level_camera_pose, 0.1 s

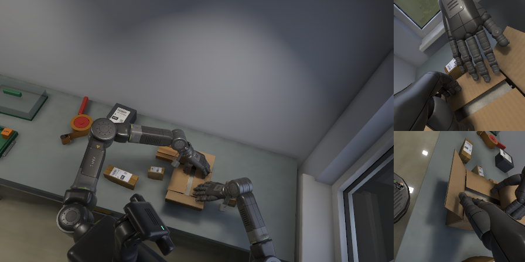R 279 1259 614, 17 98 -11, -80 20 56, 28, tips 56 103 75, 26 141 101, 4 152 103, -18 145 97, -40 122 85. L 194 1258 760, 0 100 0, -98 0 22, 67, tips 15 -6 125, 21 -88 125, 4 -88 126, -12 -89 122, -27 -91 109. Base. Camera 1387, 13 77 62, 99 -16 0
R570815404517598489420520556028t500500500i500500500m500500500r500500500l500500500 L549814440500600500402500522067t500500500i500500500m500500500r500500500l500500500 B500500500

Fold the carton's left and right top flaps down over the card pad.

R570809401517598488420521556027t501500500i500501498m500498502r500500501 L548815440500600500402500522066t501498499m501499500
